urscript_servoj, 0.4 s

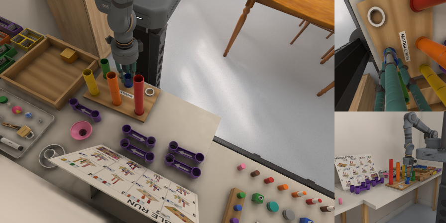R joints 57 -122 55 135 3 -11 -46, 252 95 66, 0 0 -100, 92 40 0, 34. Torso joints 862. Base. Camera 747 394 791, -49 -9 -87, -36 93 11
servoj([1.0007, -2.1303, 0.9532, 2.3540, 0.0541, -0.1954, -0.8110])
rq_move(187)
set_torso([0.862])
set_base([0.000, 0.000, 0.0000])

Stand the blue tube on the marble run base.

servoj([1.0052, -2.1332, 0.9849, 2.3402, 0.0595, -0.2162, -0.8069])
rq_move(198)
set_base([0.000, 0.000, 0.0002])
